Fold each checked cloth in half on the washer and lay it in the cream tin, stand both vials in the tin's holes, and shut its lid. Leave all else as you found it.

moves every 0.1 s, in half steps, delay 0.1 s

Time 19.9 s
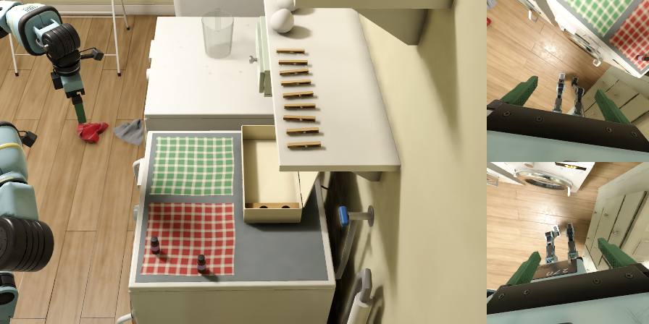C546 R369756481500600500538500408110e402717412 L394763559500600500539500408110e335723606

hold
B503502498
B512506491
B525512482
B537518474
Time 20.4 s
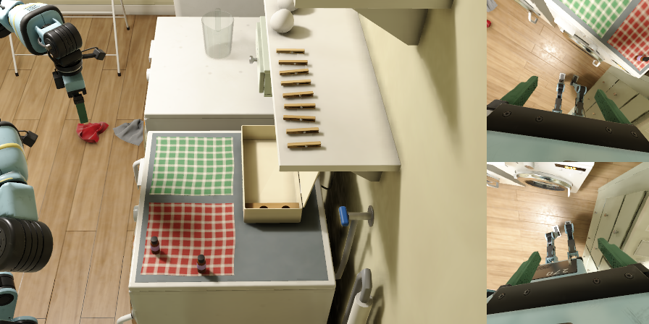C546 R371756481500600500537500407110e403717413 L397763559501600500537500407110e338723607

B546523468
B553525463
B556526461
B556526460
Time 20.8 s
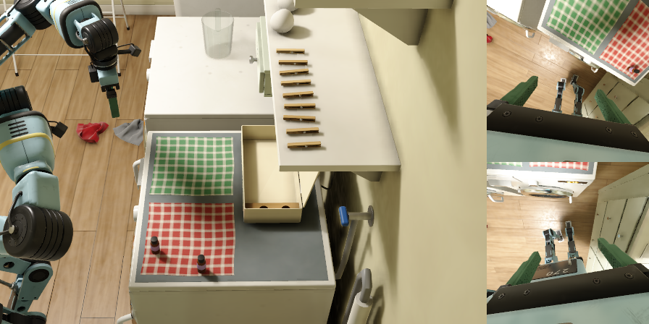C546 R386756492500600500527500404110e410717418 L420763566501600500528500404110e363723618

B552525463
B546522468
B538518473
B527513480
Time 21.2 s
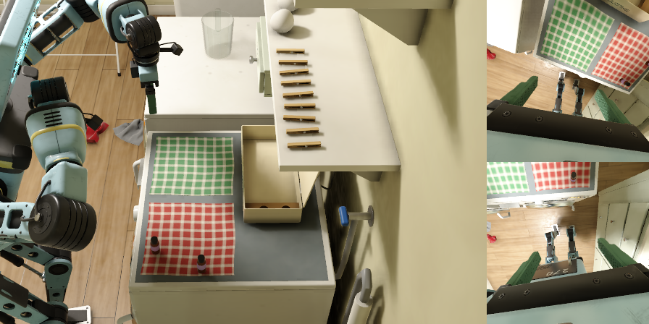C546 R404756500500600500517500401110e420717424 L446764570500600500517500401110e395723628

B515507488
hold
B500500500
hold
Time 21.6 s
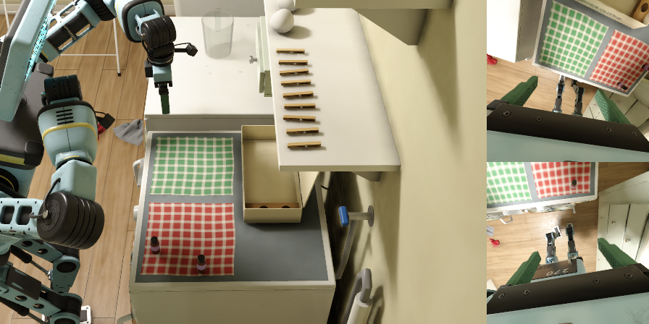C546 R408756501499600500514500401110e423717426 L452764570500600500514500401110e407723630

B502502499
B504502497
B505503496
B505503497
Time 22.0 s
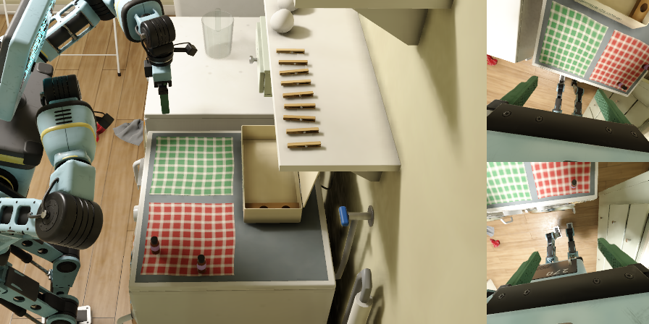C546 R409756501500600500513500401110e423717426 L453764570500600500514500401110e407723630

B506503496
B507503496
B507503495
B507504495
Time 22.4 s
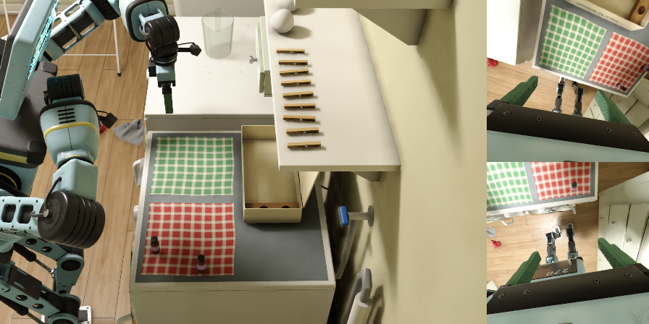C546 R411756502500600500512500401110e424717427 L456763570500600500513500401110e411723631

B508504494
B508504494
B508504494
B509505494
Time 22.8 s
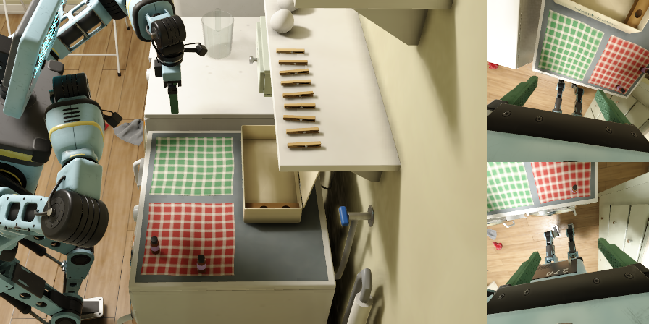C546 R413756503500600500510500401110e426717427 L460763570500600500511500401110e416723632

B510505493
B510505493
B509505493
B509505493
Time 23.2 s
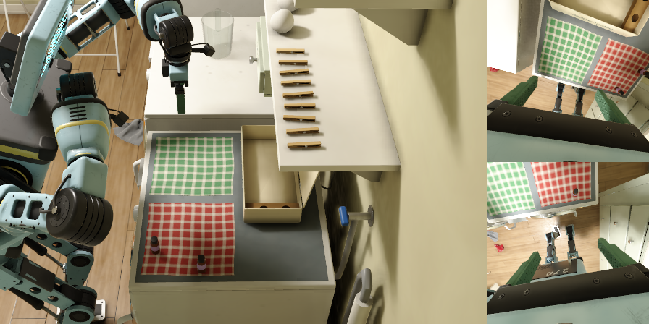C546 R417756504500600500508500400110e427717428 L465763571500600500509500400110e422723633

B510505493
B510505493
B509504493
B509504494
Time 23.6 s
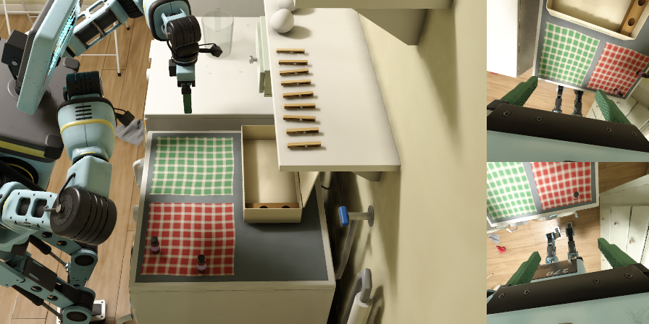C546 R420756505500600500506500400110e429717429 L470763570500600500507500400110e428723634

B509504494
B508504494
B507504494
B507504495
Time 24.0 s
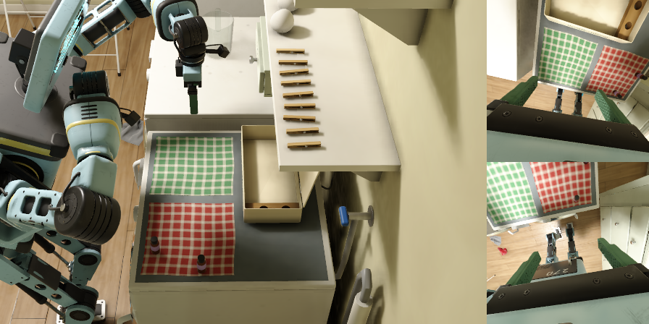C546 R423756505500600500504500400110e431717429 L474763570500600500505500400110e433723634

B507504495
B506503496
B506503496
B505503497
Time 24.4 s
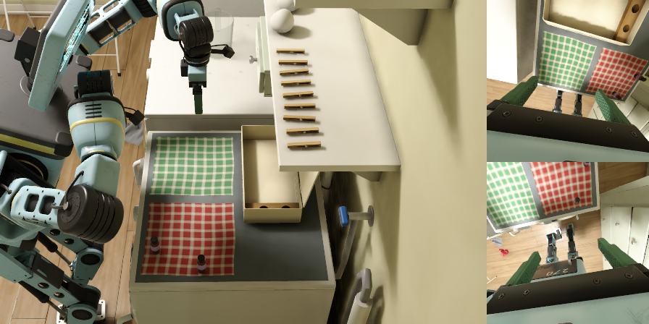C546 R426756506500600500503500400110e432717430 L477764570500600500503500400110e438723635

B504502497
B503501498
B502501498
hold
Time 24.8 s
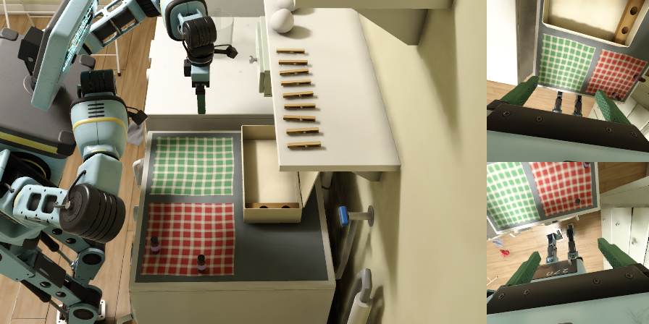C546 R427756506500600500502500400110e433717430 L479763570500600500503500400110e440723635

B501500499
hold
hold
hold
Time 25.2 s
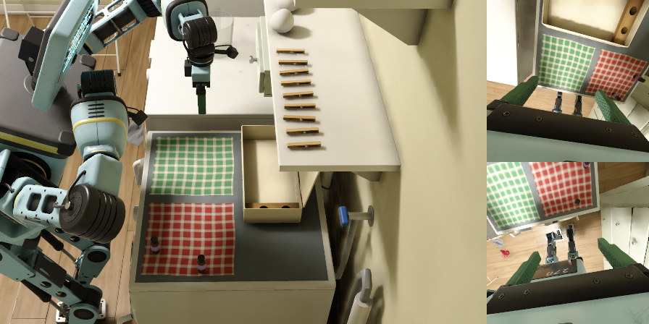C546 R427756506500600500502500400110e433717430 L479763570500600500502500400110e441723635

hold
hold
hold
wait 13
R505506504500506500500 L499506504500494500500
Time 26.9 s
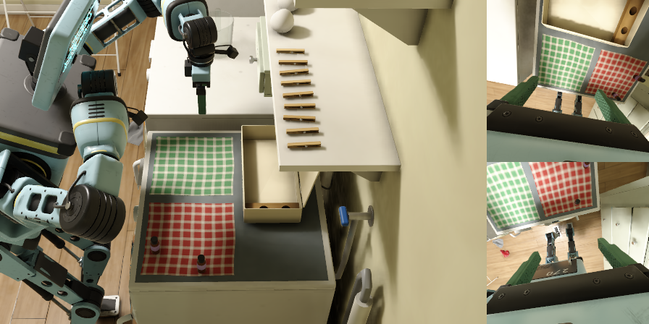C546 R427756506500600500502500400110e433717430 L479763570500600500502500400110e441723635

R513516511500512500492 L497514508500488500492
R525530521500524500500 L496526513500478500500
R534542530500534500492 L495536522500468500485
R542554537500544500500 L493546527500458500500
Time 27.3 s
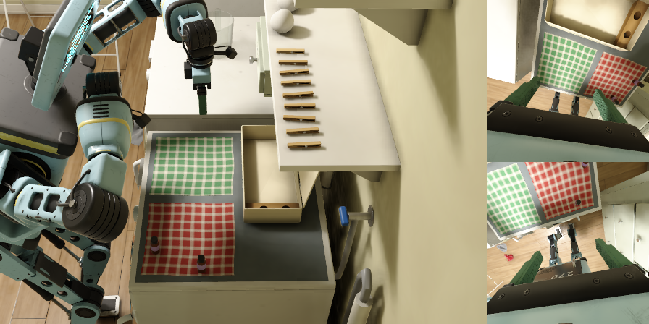C546 R430760508500600500492500400102e435718432 L479766571501600500512500401102e441724637

R547560543500550500492e524504535 L491554528500452500492
R550564546501552498500 L490558530500448500500
R553564545501552498492 L489556532500448500492e485514533
R553564545501554498500 L491556533500448500500e484510530
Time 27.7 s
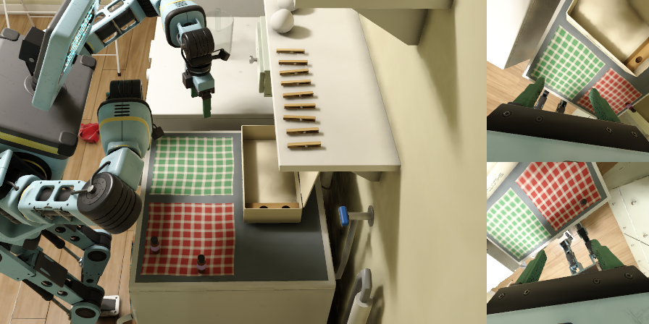C546 R440773517500600500458500409086e441719440 L477778577501600500545500411086e438729644

R553564545501554498491 L492558531499448502491
R553566545502554501500 L490558530499448502500
R553564545502554501492 L490556530500448500492
R553564545501552498500 L489556532500448500500
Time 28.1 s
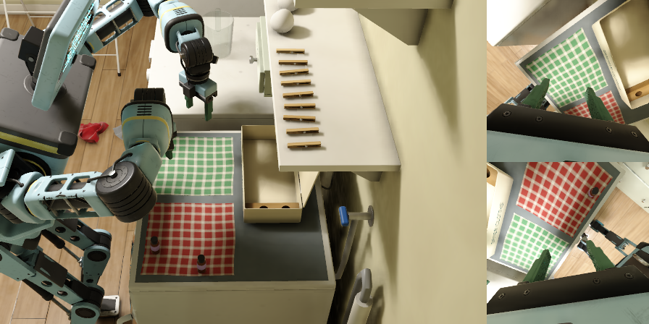C546 R451787527499600500426499433069e447723450 L475790584500600500576500435069e435732650

R552564547501552498492e522518556 L489556532500450500492
R552566547501554498500e522526556 L492556531500448500500
R551564544501552498492e520532553 L492554529500450500492
R546556539501546498500e516528552 L491550527500456500500
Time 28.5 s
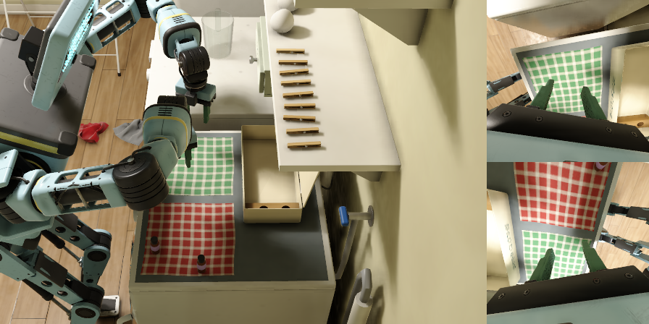C546 R462801537500600500405500468053e452729462 L473803591500600500595500469053e433737656

R537546533501538498500 L492540523500462500500
R528532524501528498500 L495528515500472500500
R516524514500518500500 L494522511500484500500
R508508507
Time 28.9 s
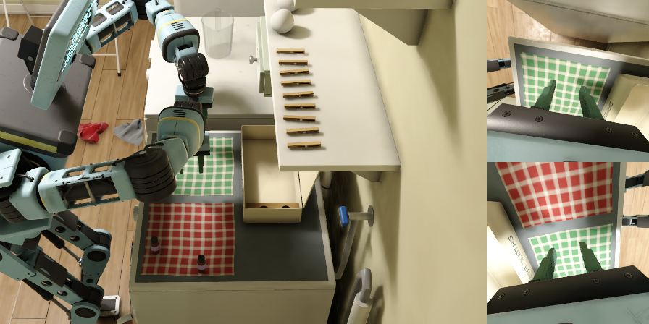C546 R470812544500600499400500496045e455734471 L471812596500600500600500497045e430741659

R501502503502502501500 L500500500500498500500
hold
L500500500
hold
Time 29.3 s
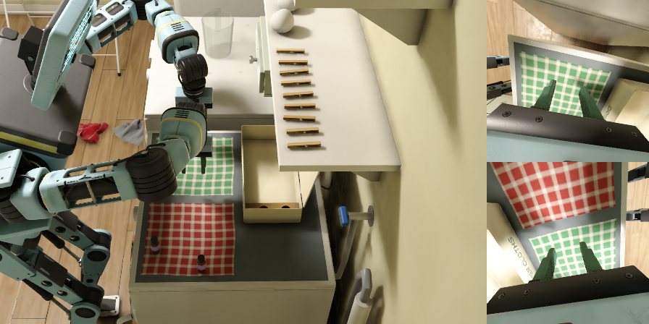C546 R471813545500600500400500500045e456735472 L471813597500600500600500500045e430742660

hold
R498516499 L501516503
R498536499500500500494 L501536504500500500494
R499564497 L502562507
R499578497500502500493 L503576509500502500494e509530497
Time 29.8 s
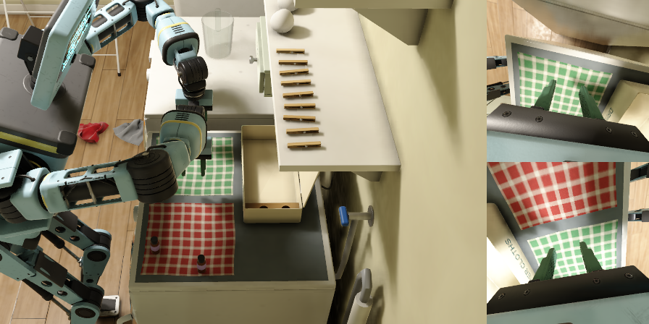C546 R471816545500600500400500500045e456737472 L471816597500600500600500500044e430743660

R496572499 L504574508e510524495
R498554499 L503554505
R500532500 L499532502
R498518499 L497518501
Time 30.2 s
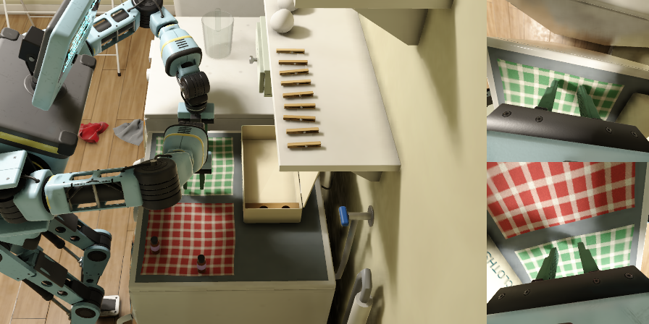C546 R470831545499600500400499500038e458745474 L472831599500600500600500499038e432749659

R500506500
L500502500
R500500500
hold
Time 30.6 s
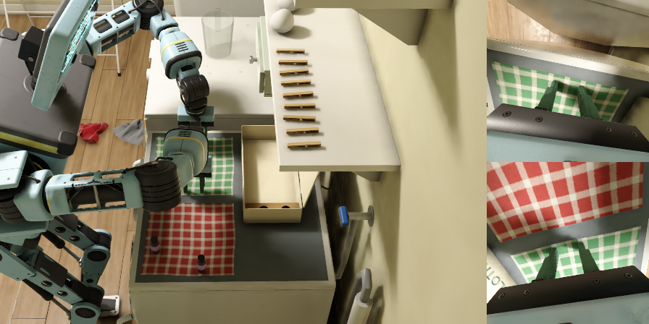C546 R470833545500600500400500501038e458747474 L472833599500600500600500499038e433750659

R500500500
R500504500 L500504500
R500508500 L500508500
R500508500 L500508500
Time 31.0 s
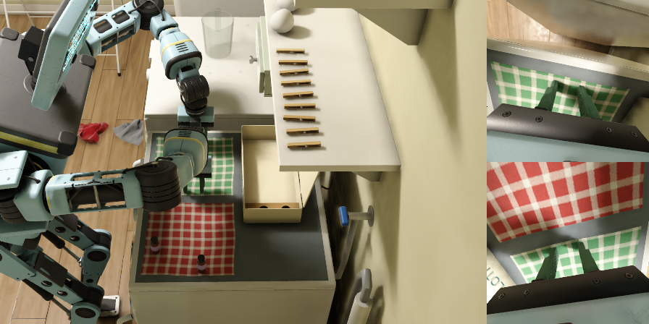C546 R470834545500600500400500501038e458747474 L472834599500600500600500499038e433750659

hold
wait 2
R500504500
R500508500
R500508500
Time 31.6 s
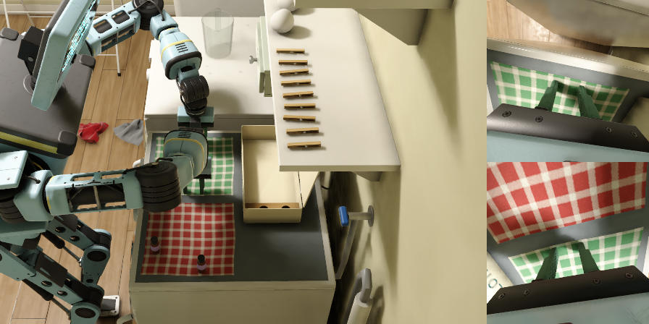C546 R470835545500600500400500501038e458748474 L472834599500600500600500499038e433751659

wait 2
L500506500
R500506500500500500490 L500506500500500500490
R500506500500500500490 L500506500500500500490
R502506501500500500493 L500506500499500502493
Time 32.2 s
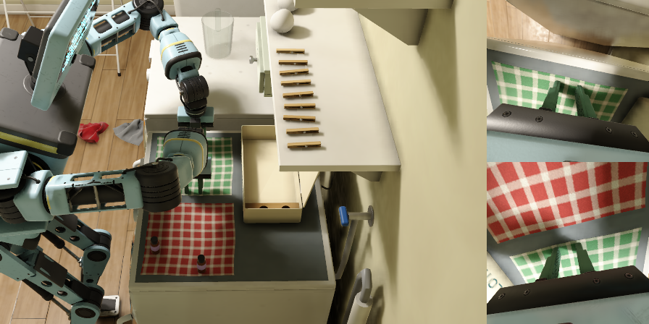C546 R470835545500600500400500501028e458748475 L472834599501600500600499499028e433751659

hold
hold
hold
R501506498500500500490 L499506502500500500490
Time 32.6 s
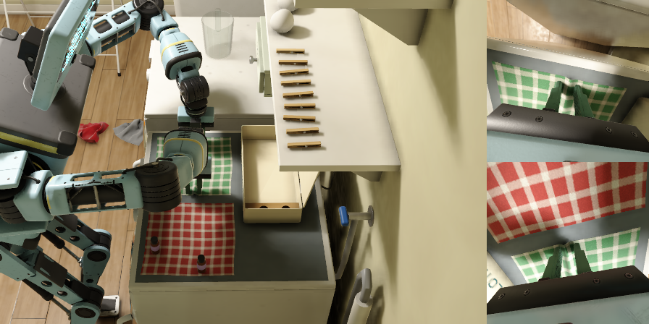C546 R470835545500600500400500501023e458748475 L472834599500600500600500499023e433751659

hold
R501506498500500500497 L499506502500500500497
hold
hold
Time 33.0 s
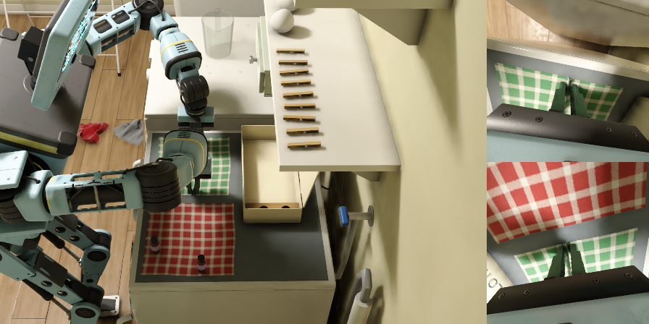C546 R470835545500600501400500501011e458748474 L472834599501600500600499499011e433751659

R503506499498500499494 L497506501499500502494
R503506499498500499494 L497506501501500503494
R500506500
hold
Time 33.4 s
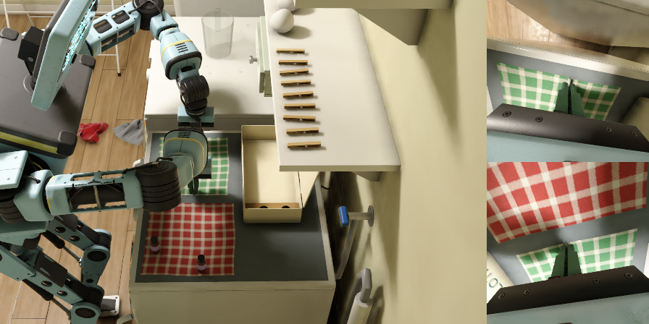C546 R470835545500600500400500501003e458748475 L472834599500600500600500499003e433751659

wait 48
R500502500 L497502501500500500500
R498496499501500498511e499490502 L497498501499500497511
R494496500e498486499 L493496502
R487496500501500498519 L489496501501500498513
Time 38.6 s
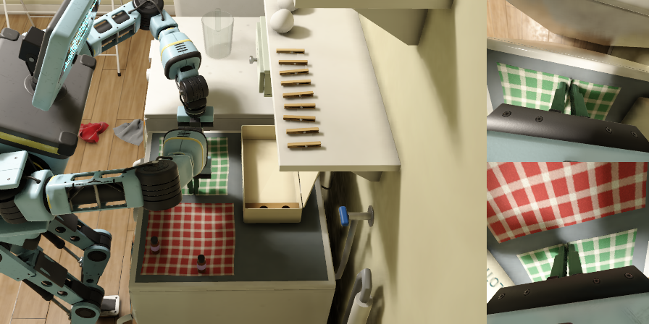C546 R470834545501600500400501501012e458747475 L472834599501600500600499500014e432751659

R487500500 L489498501
R490504499 L490504499
R496506501 L494508500
R497508501 L497510501
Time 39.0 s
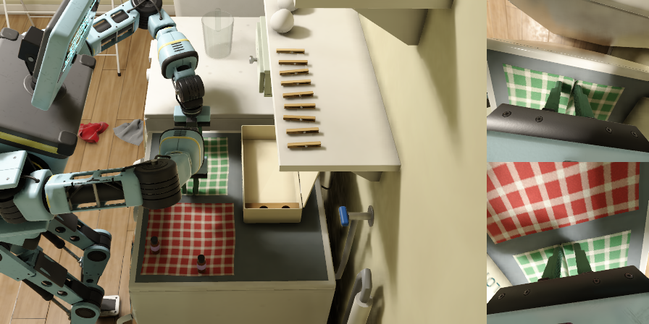C546 R468834544502600500400502501024e458746475 L469833599502600500600498500024e431750660

hold
R500506500500500500490 L500506500500500500490
R504506501500500500490 L504506499500500500490
R510506501500500500490 L511506499500500500491
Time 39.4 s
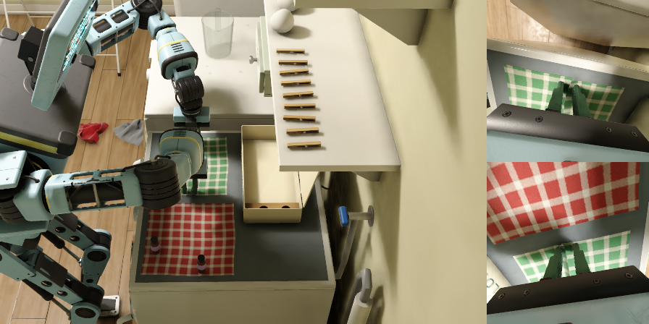C546 R467835545502600500400502501015e458746475 L469834599502600500600498500015e431751660

R517506499500500500493 L515506501500500500493
R518506497498500499494 L515506501
R511506497 L512506502500500500495
hold
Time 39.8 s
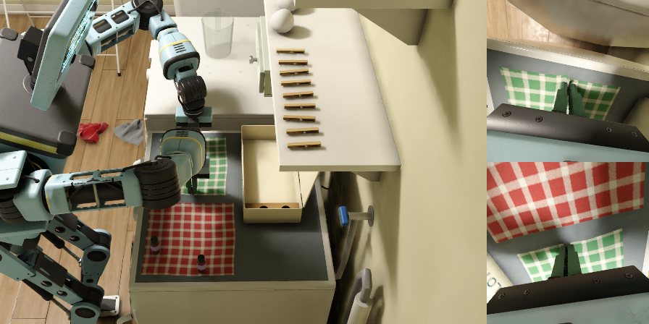C546 R469835545501600500400501500003e458747475 L471834599502600500600498500002e432751659

R507506498
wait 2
R504494499 L502494501
R501480498 L497480501
R492458499 L489458501
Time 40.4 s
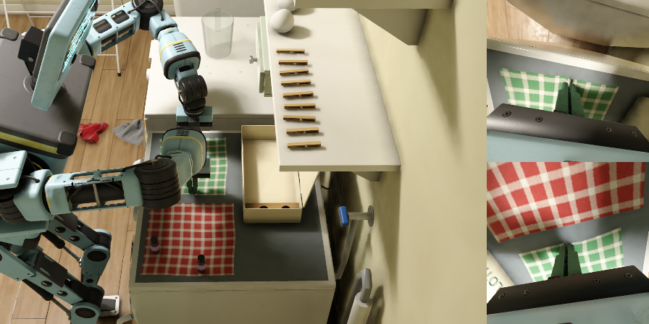C546 R470834545501600500400501501003e458746475 L471833599502600500600498500002e432751659

R481438500 L479438499
R475426500 L472426501e475460517
R471424499502498501500 L466424499
R467422498501498503500 L462424500499498502500
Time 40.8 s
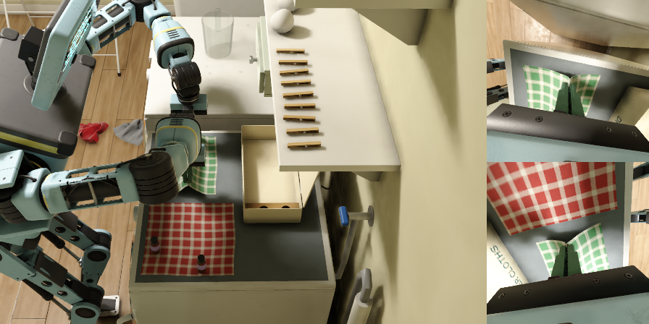C546 R466820545502600500400502500003e457739473 L466819599502600500600498500002e428745662

R466424499499498504500e484452491 L462424500501498504500e482486511
R478432501 L474432502501498504500e481472506
R494444500499498502500 L489446501
R518476497 L517476499
